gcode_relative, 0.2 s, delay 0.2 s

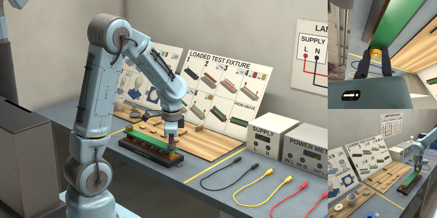R 400 -18 73, 0 0 -100, 76 65 0, 27. Camera -598 -945 736, 67 65 -37, 69 -72 -1

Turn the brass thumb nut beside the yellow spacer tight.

G91 G1 X0.3 Y-4.9 Z-0.1 A-0.2 B0.4 C-23.3 S17.1
